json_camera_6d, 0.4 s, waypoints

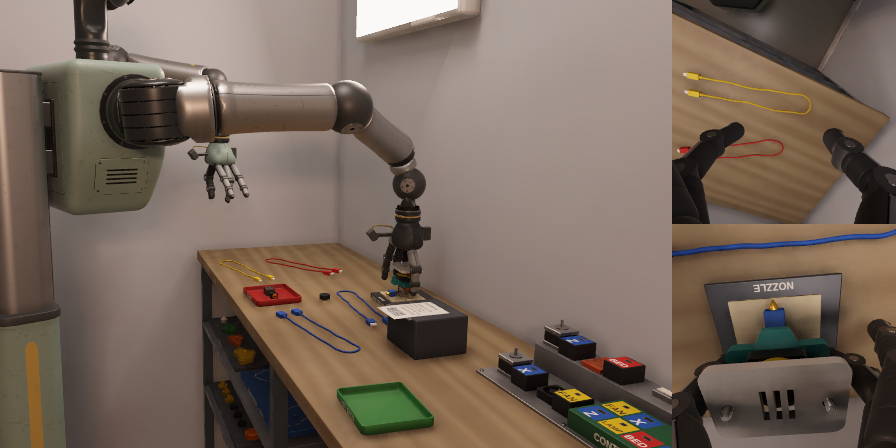R 163 137 1508, -2 98 19, -27 -19 95, 72, tips 0 -50 145, 23 77 145, 0 40 146, -23 78 145. L -327 -81 1796, -1 99 16, -65 -13 75, 70, tips 0 44 145, 23 -102 129, 0 -43 147, -23 -103 129. Base. Camera 431, 2 -99 -16
{"right": {"position": [0.163, 0.137, 1.508], "rotation": [-0.963, 0.030, -0.267, -0.268, -0.186, 0.945], "gripper": 0.072, "thumb": [0.000, -0.050, 0.145], "index": [0.023, 0.077, 0.145], "middle": [0.000, 0.040, 0.146], "ring": [-0.023, 0.078, 0.145]}, "left": {"position": [-0.327, -0.081, 1.796], "rotation": [-0.758, 0.096, -0.645, -0.652, -0.133, 0.747], "gripper": 0.070, "thumb": [0.000, 0.044, 0.145], "index": [0.023, -0.102, 0.129], "middle": [0.000, -0.043, 0.147], "ring": [-0.023, -0.103, 0.129]}, "base": [0.000, 0.000, 0.000]}

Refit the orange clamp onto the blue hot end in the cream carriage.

{"right": {"position": [0.161, 0.135, 1.508], "rotation": [-0.963, 0.031, -0.269, -0.270, -0.186, 0.945], "gripper": 0.058, "thumb": [0.000, -0.037, 0.144], "index": [0.023, 0.078, 0.145], "middle": [0.000, 0.023, 0.144], "ring": [-0.023, 0.078, 0.144]}, "left": {"position": [-0.327, -0.081, 1.796], "rotation": [-0.758, 0.096, -0.645, -0.652, -0.133, 0.747], "gripper": 0.070, "thumb": [0.000, 0.044, 0.145], "index": [0.023, -0.103, 0.129], "middle": [0.000, -0.043, 0.147], "ring": [-0.023, -0.102, 0.129]}, "base": [0.000, 0.000, 0.000]}
